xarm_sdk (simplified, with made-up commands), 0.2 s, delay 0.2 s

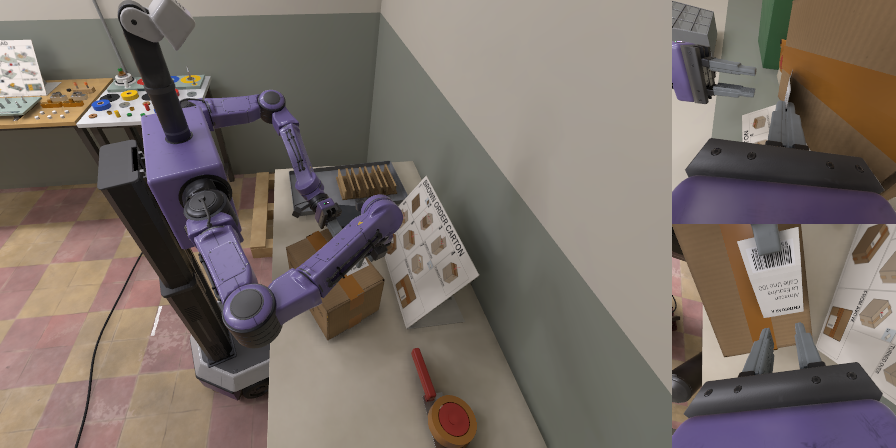R 407 -393 253, -2 21 -98, 99 11 0, 32. L 395 -277 218, 10 -94 -31, -3 31 -95, 0. Base. Camera 102 -857 961, 30 63 -72, 91 -42 1
right.set_servo_cartesian([406.9, -393.2, 253.3, 179.9, -12.2, 96.1])
right.set_gripper_position(292)
left.set_servo_cartesian([394.9, -276.6, 218.0, -108.3, 0.1, -173.8])
left.set_gripper_position(3)
base.move(0.0, 0.0, 0.0)

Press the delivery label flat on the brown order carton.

right.set_servo_cartesian([403.7, -365.2, 212.3, 179.9, -12.2, 96.1])
left.set_servo_cartesian([394.0, -267.0, 196.1, -123.5, 0.1, -173.4])
left.set_gripper_position(0)
base.move(-0.1, 0.0, 0.0)
